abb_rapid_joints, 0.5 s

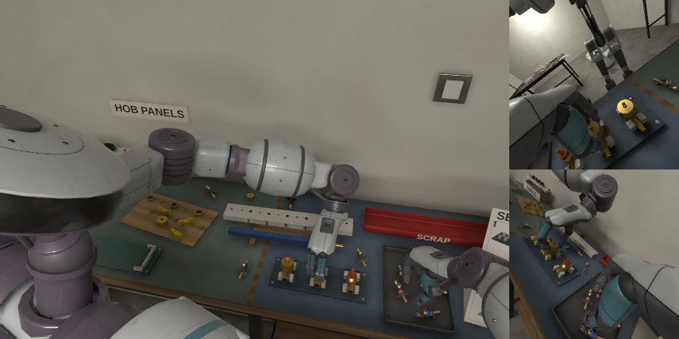R joints 111 66 -118 99 113 -26 -30, 689 -323 97, 3 12 -99, 70 70 10, 28, tips 21 24 153, 22 91 155, 9 54 93. L joints 95 11 -97 67 118 -89 -112, 651 -82 63, 1 -1 -100, 97 26 1, 26, tips 22 -34 153, 34 -80 155, 8 -81 154. Torso joints 525. Base. Camera -62 -386 954, 66 47 -59, 56 -83 -3
T_ROB_R: MoveAbsJ [110.6,66.2,-118.2,99.4,113.4,-26.1,-29.9], vmax, fine, tool0;
T_ROB_R: g_MoveTo 28.0;
T_ROB_R: Set_thumb [21.1,24.5,153.4];
T_ROB_R: Set_index [21.7,91.5,154.6];
T_ROB_R: Set_middle [8.8,54.4,92.7];
T_ROB_L: MoveAbsJ [94.8,11.5,-96.9,67.4,117.8,-89.4,-112.1], vmax, fine, tool0;
T_ROB_L: g_MoveTo 26.0;
T_ROB_L: Set_thumb [21.9,-34.3,152.6];
T_ROB_L: Set_index [33.8,-80.1,154.6];
T_ROB_L: Set_middle [8.3,-81.4,154.1];
Set_torso [525.0];
Set_base [0.0,0.0,0.0];

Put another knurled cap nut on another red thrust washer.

T_ROB_R: MoveAbsJ [110.4,66.1,-118.1,99.3,113.6,-26.1,-30.1], vmax, fine, tool0;
T_ROB_R: g_MoveTo 27.5;
T_ROB_R: Set_thumb [21.2,25.3,153.0];
T_ROB_R: Set_index [21.6,90.8,154.6];
T_ROB_R: Set_middle [8.8,54.6,92.8];
T_ROB_L: MoveAbsJ [96.7,3.6,-101.6,62.9,109.7,-103.8,-140.2], vmax, fine, tool0;
T_ROB_L: g_MoveTo 11.1;
T_ROB_L: Set_thumb [21.1,-49.3,148.6];
T_ROB_L: Set_index [32.3,-72.9,152.6];
T_ROB_L: Set_middle [9.0,-74.5,152.4];
